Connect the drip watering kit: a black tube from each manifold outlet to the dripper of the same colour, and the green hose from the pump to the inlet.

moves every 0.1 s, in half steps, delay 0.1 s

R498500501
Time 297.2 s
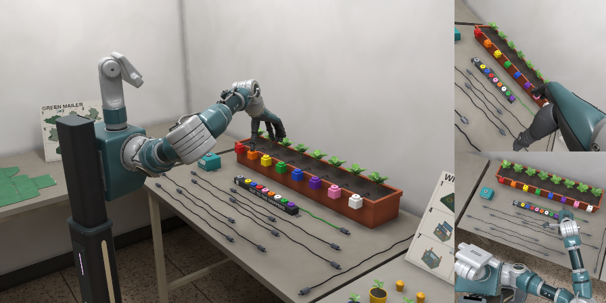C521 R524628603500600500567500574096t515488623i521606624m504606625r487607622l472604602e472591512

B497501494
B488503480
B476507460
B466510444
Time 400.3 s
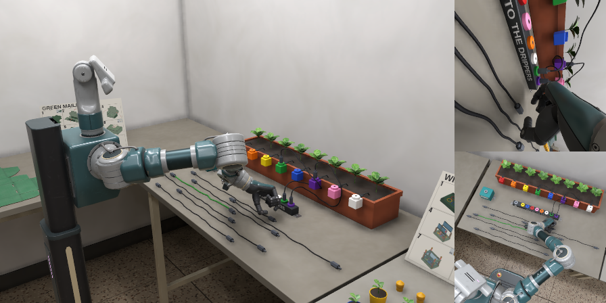C521 R532702616536574443585500553016t517525606i517569608m506543574r490540566l479539560e494618562

hold
hold
R499512498498496504500
R500524497496494505500
R500532497495492506500
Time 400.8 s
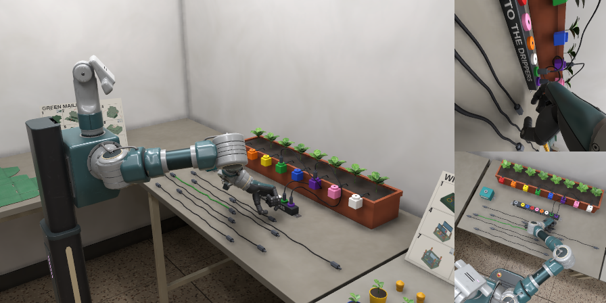C521 R533702617536574443584501554016t517525606i517569608m506543574r490540566l479539560e494619562

R499532498496494505500
R499526498498496504500
R499518498
R498508501
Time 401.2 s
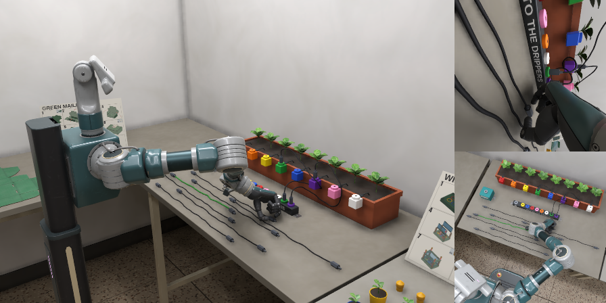C521 R533709616535574442582506557016t517525606i517569608m506543574r490540566l479539560e495622562

hold
R496504501
Ri500501501
hold
Rt500505500i500496501
R497502500
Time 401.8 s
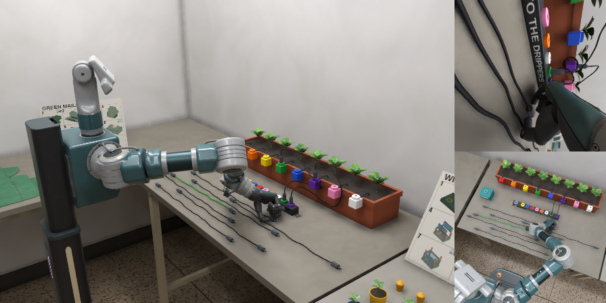C521 R533710616535574443582505557016t517525606i517568607m506543574r490540566l479539560e495622563

Ri501495501
Ri501495500
Rt501502500i501495500
Ri501495500
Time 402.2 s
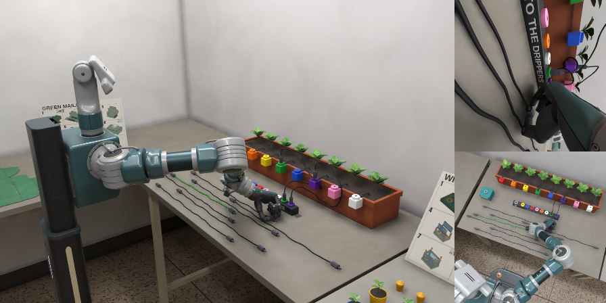C521 R534709616535574443582505558009t517530607i518564608m506543574r490540566l479539560e495622563

Rt500502500i500495500
Rt500503500i500496501
Rt500503500i500496501
Rt501508496i502492496m500500499r500500499l500501499
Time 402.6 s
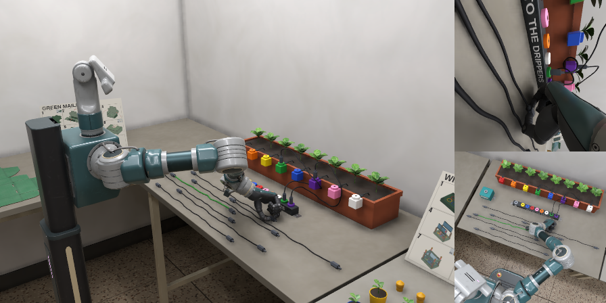C521 R534709616535574443582505558004t517532607i518560608m506543574r490540566l479539560e495622563

Rt502518489i504483488m500500497r500500497l501500497
Rt504525482i506477481
Ri505478483m500500497r500500497l501501497
Rt503525485i505477484m500500497r500500497l501501497
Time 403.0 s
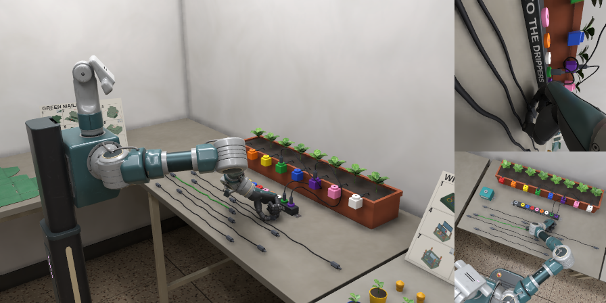C521 R533710616535574443582506557001t519535605i519558606m506543572r490540564l479539557e495622562

Rt501523486m500500497
Rt501523486m500500497r500500497l500500498
R496502498i505476482m500500497r500500497l500500498
hold
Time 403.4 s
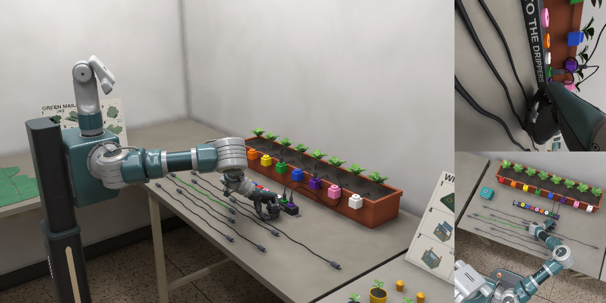C521 R533709616535574443582506558000t519536605i519558607m507543568r490540560l479540554e495622562

R496498498m500500497r500501497l500501498
R496490498
R497476500
R497462500t501520488i505479485m500501498r500501498l500501499
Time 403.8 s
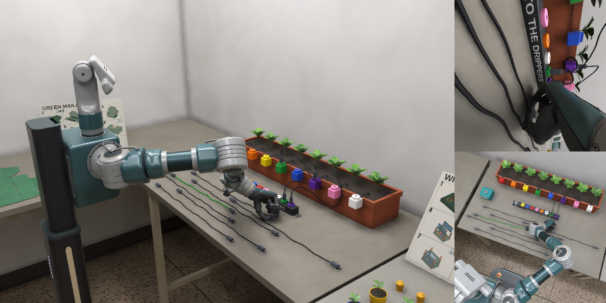C521 R533709616535574443582506558000t519536605i519558607m507543565r490541557l479541552e495622562

R497464500t500516491i504482488m500501497l500501498
R497480500t499511494i503486491r500501498
Rt499509495i503487492m500501498r499501499l500501499
R498498501m500501500r499502500
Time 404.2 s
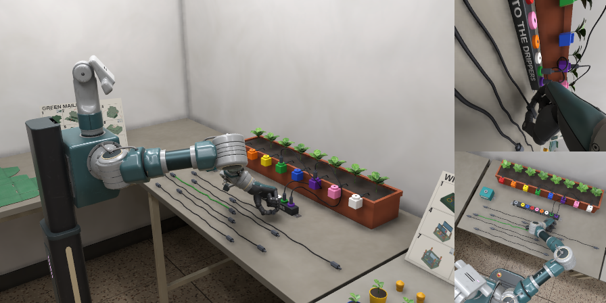C521 R533703616535574443582506558001t519535605i518558607m507544562r490542555l478542550e494618560

hold
hold
R498488504501502502500
R500476510504506502500
R500468514509514506500
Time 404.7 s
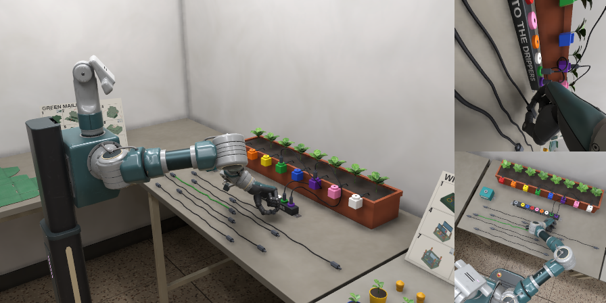C521 R533703616535574443582506557002t518534606i518558607m507545562r490544555l478543550e494618560

R500472514516522508500
R501474512522530511500
R501476512527536510500
R501474512531540510500
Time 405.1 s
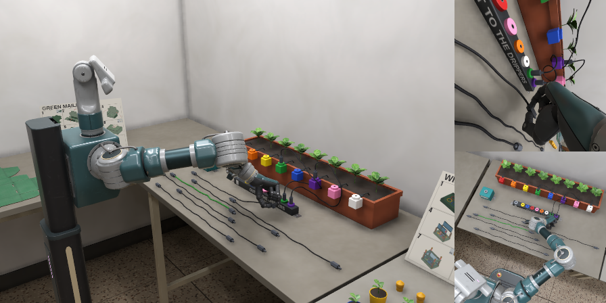C521 R533698619523581446589505546002t518534606i518558607m507545562r490544555l478543550e494616560

R499474513531540510500
R501474512532540507500
R499476513532540504500
R499478513533540501500
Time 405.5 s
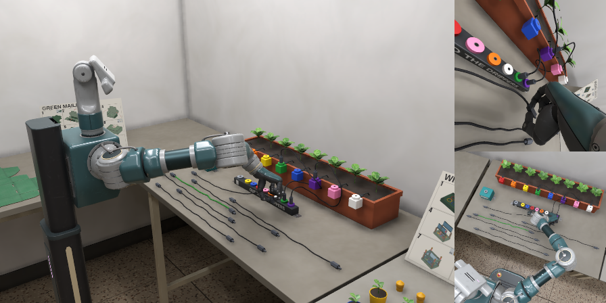C521 R533693622505592462598504521002t518534606i518558607m507545562r490544555l478543550e494617558

R500478514532540500500
R500478514532540497500
R499478516532538497500
R497480517533538494500
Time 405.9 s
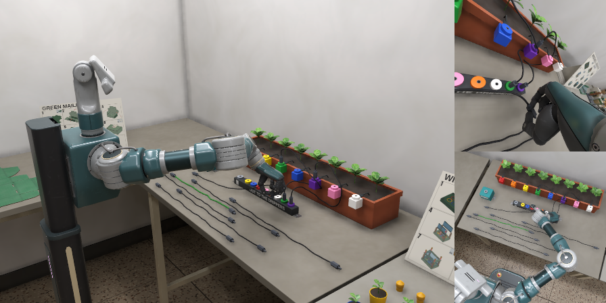C521 R534689625497599484600501493002t518534606i518558607m507545562r490544555l478543550e494617556

R499480520532538490500
R499482523531540488500
R497484524530540486500
R497488524528538485500
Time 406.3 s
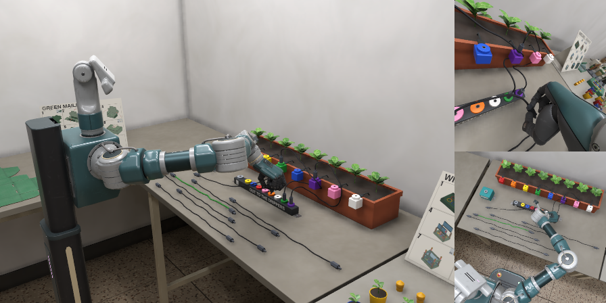C521 R534685630502600506594500467002t518534606i518558607m507545562r490544555l478543550e494618555

R496490525529538482500
R494490526528540480500
R492492527527540479500t500510496l500499501
R492494527526538477500
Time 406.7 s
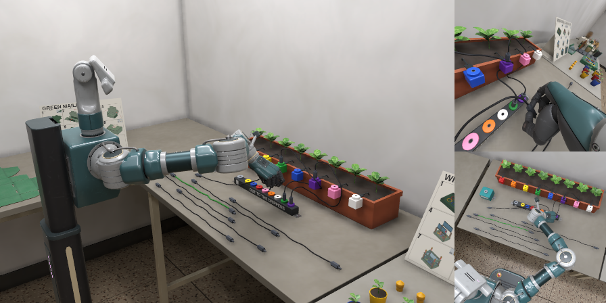C521 R535683635519596523582498442002t518534606i518558607m507545562r490544556l478543550e495620559

R491496526524538476500
R490496527522538472500
R491498529519540472500
R491504529516540471500e489516574
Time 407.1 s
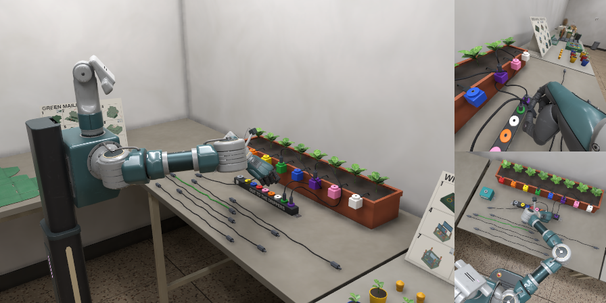C521 R534682641542586530563497423002t518534606i519557607m507545562r490544556l478542551e495623567

R494506529515540470500e483506580
R494510526513538469500e477496585
R499514523511538468500e472506588
R502518520509538467500e469526585
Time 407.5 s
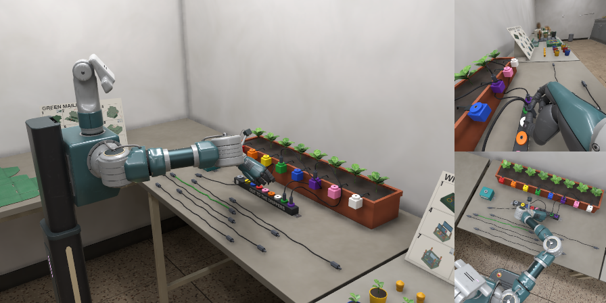C521 R535683647566572523539494408002t518534606i519557607m507545562r490544556l478542551e492625583

R507520517507536468500
R510528515503530473500
R514532512501524477500
R513532508500514486500
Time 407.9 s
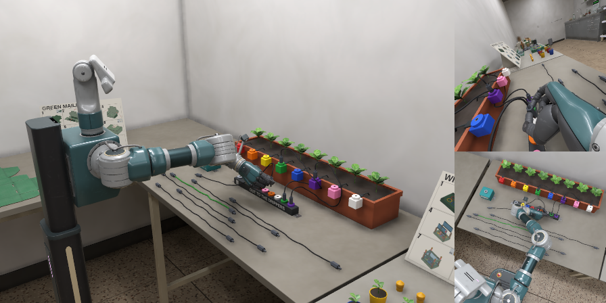C521 R537686650584554508514493401002t518534606i519557607m507545562r490544556l478542551e485631598

R511528505501506494500
R507516500
hold
R497500500
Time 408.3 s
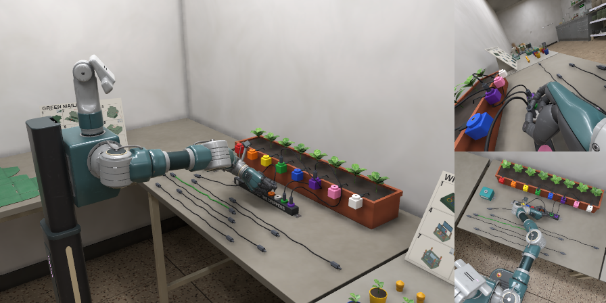C521 R540692651587549502507493400002t518534606i519557607m507545562r490544556l478542551e482638604

hold
hold
R504504495
R508508490
R510510486
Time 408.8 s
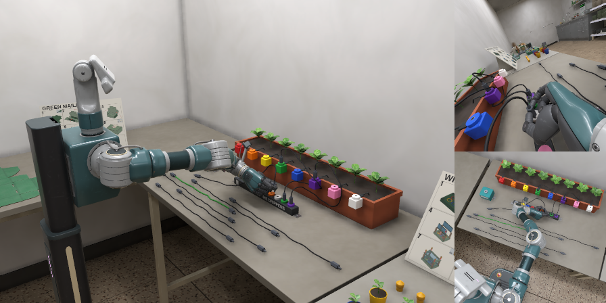C521 R541692650587549502507493401002t518534606i519557607m507545562r490544556l478542551e482638604

R508508487
R505510489
R503510493498502501500
R500510497
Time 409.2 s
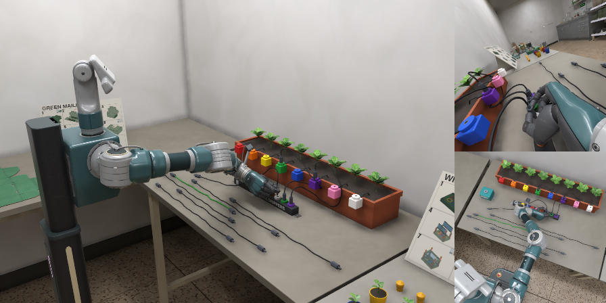C521 R543695648587549502507493401002t518534606i519557607m507545562r490544556l478542551e483639602

R498508501
R495510503
R496512505t501513494i503485490m500500501
R496512505t501516492i504483487r500499500l501500500
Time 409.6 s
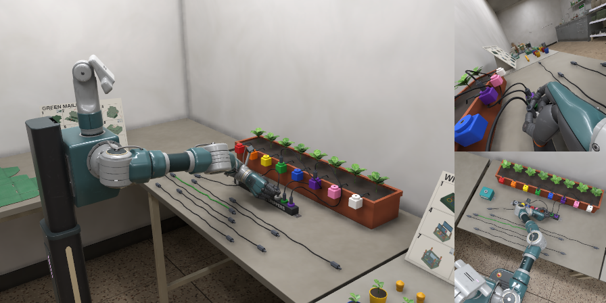C521 R543696647587550501506492401002t518534606i519558607m507545562r490544556l478542551e482640603

R495510503501498502500t501518490i504481485
R495508503t502521488i505479483
Rt503523487i506477481
Rt503524486i506476480
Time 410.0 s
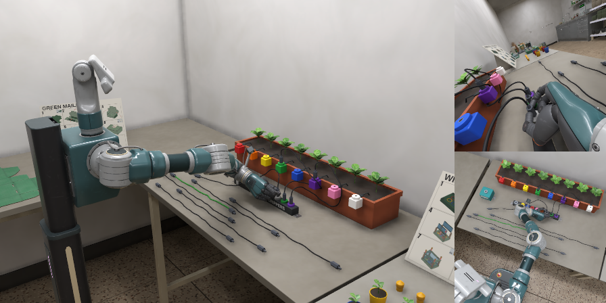C521 R543697647587550502506492401002t518534606i519558607m507545563r490543556l478542551e482641603

hold
R495508503
R495514506
R493522507
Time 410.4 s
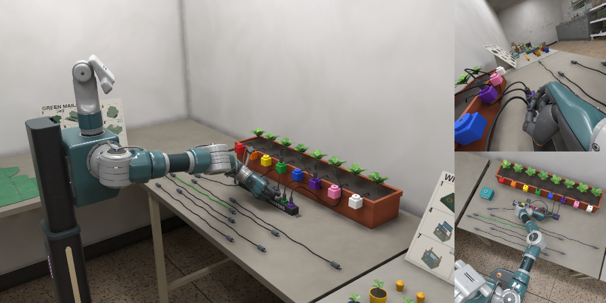C521 R543697647587550502506492401002t518535605i518558607m507545563r490543556l478542551e482641603

R492528510
R492532513t503524484i506476482
R492534513
R491536511
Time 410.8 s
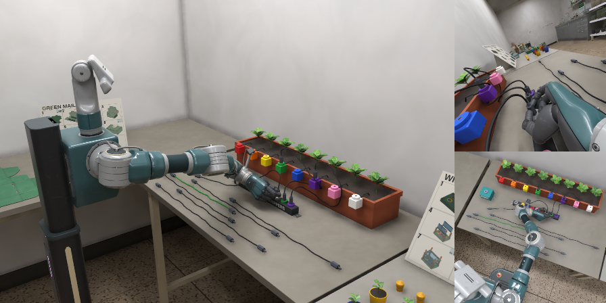C521 R544698648587549501506492400000t520538604i518560608m507545563r490543556l478542551e480643605

R491530509t501520487
hold
hold
R492516506
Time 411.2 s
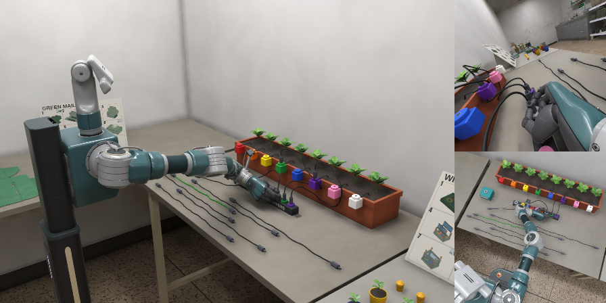C521 R544700648587549501506492400000t522539602i518561608m507545563r490543556l478542551e479644606

R492506503
R493498500501500502500
R493492497
R493492497
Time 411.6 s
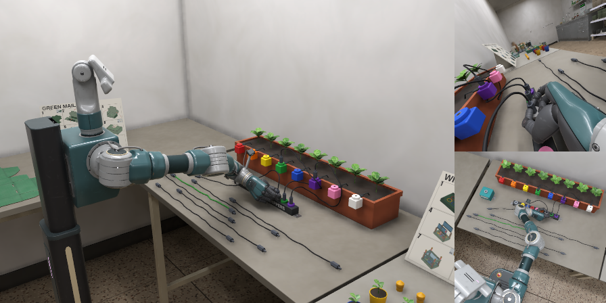C521 R544700648587550502507492401000t521539603i518561608m507545563r490543556l478542551e480643605

hold
hold
R493496500t501515491i505479486
Rt500506497i501492496
Rt500499500i500501500
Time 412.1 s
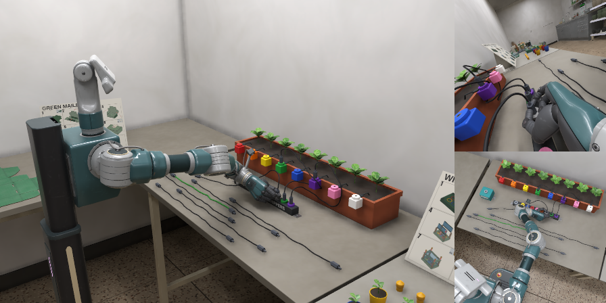C521 R543699648587550502507492401000t521539604i518560609m507545563r490543556l478542551e481642604

hold
Rt500499500i500501499
Rt500498500i500501499
R489486498t500495501i500505499m500499502r500499501l500499501
R480472499t498488502i499508499m500499505r500499502
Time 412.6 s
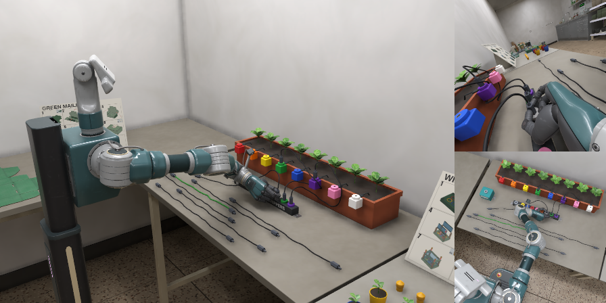C521 R543699648587550502506493400003t520536604i518563609m507545563r490543556l478542551e481642604

R473456500500500503500t497490503i499506499m500500506r500498506l500499504
R470446502499502506500m500500506r500499504l501499504
R473428507499504513500t498498500i500499500m500500505r500497504l501499506
R478418513500506517500i500499500m500499505r500498503
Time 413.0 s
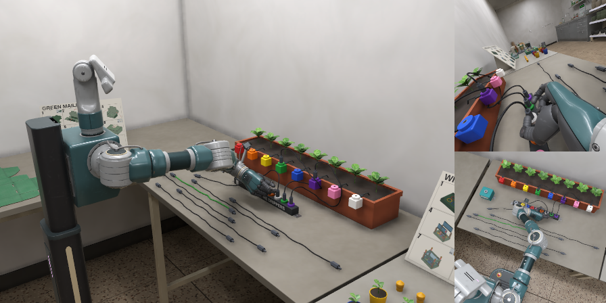C521 R538692648586552502506493400017t518525607i517570608m507545569r490541561l478540554e483636601

R485414518499508520500r500499503l501499504
R491420519498508521500l500500502
R498430518499508520500r500501502
R502442516500506517500l500500501e483460522
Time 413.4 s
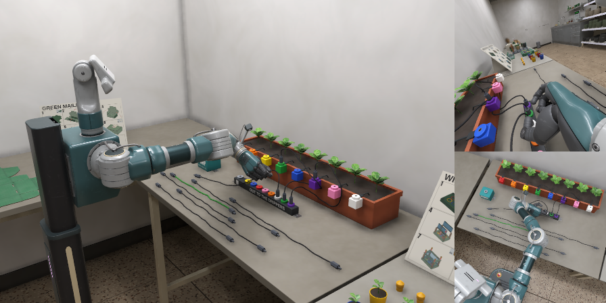C521 R535676651578563497503493400016t517525606i517569608m507544574r490539564l479539559e483626602

R502458510500506514500
R501470509500504510500r500501501
R501486504
hold
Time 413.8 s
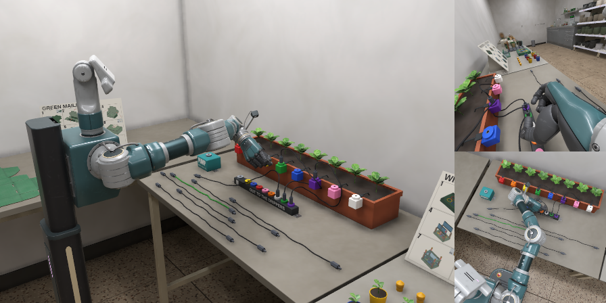C521 R536667654570571495499493400016t517525606i517569608m507544574r490540565l478539560e481620606

hold
hold
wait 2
B503506500
B507517500
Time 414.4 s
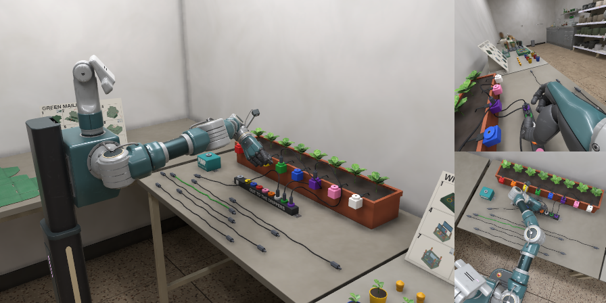C521 R536666654570571495499493400016t517525606i517569608m507544574r490541566l478539560e481620606

B512531500
B516543500
B520553500
B523560500
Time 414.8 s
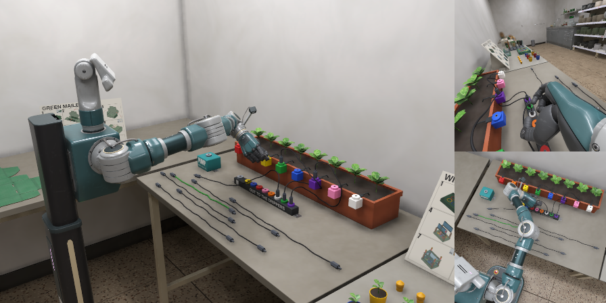C521 R533667667570571495499493400016t517525606i517569608m507544574r490541566l478539560e478620617

B525563500
B525563500
B524561500
B521557500
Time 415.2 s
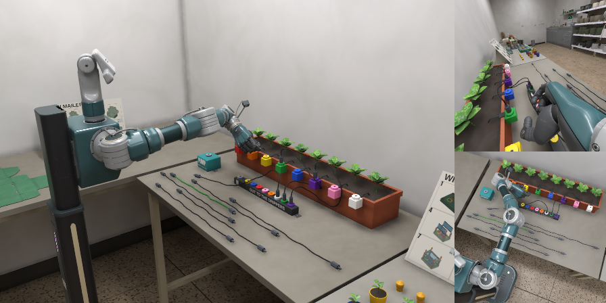C521 R527667694570571495499493400016t517525606i517569608m507544574r490541566l478539560e472620643

B518549500
B515539500
B511527500
B506514500
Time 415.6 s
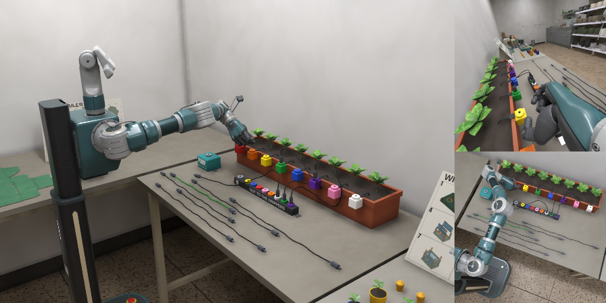C521 R522666714570571494499493400016t517525606i517569608m507544574r490541566l478539560e467620664

hold
hold
hold
hold
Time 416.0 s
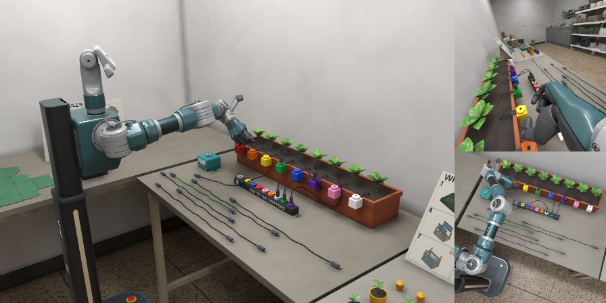C521 R522666715570571495499494400016t517525606i517569608m507544574r490541566l478539560e467620668

hold
hold
hold
hold
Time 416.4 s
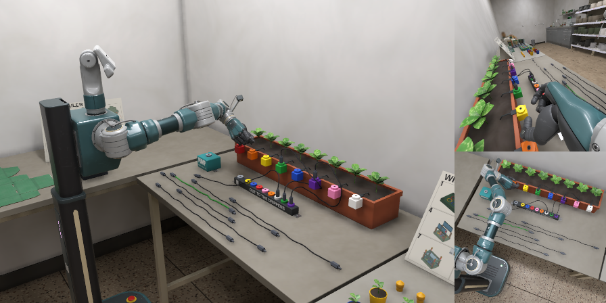C521 R522667716570571495499493400016t517525606i517569608m507544574r490541566l478539560e466620668

R494500499
R484504502500502507500e494498509
R470508502500506514500e489490512
R456512504501508526500e488492518
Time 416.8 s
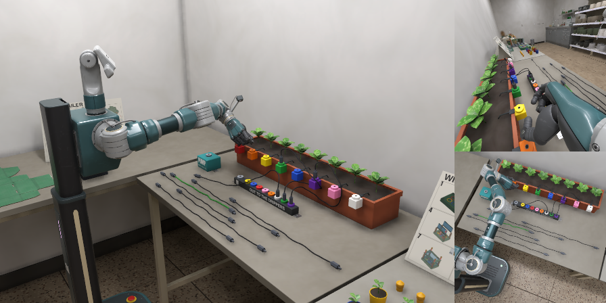C521 R520667716568573494498494400016t517525606i517569608m507544574r490541566l478539560e466620668

R445516505503512535500e485492518
R435522504503514542500e482488520
R427524505503516547500e479484519
R423526505506516550500e483488517
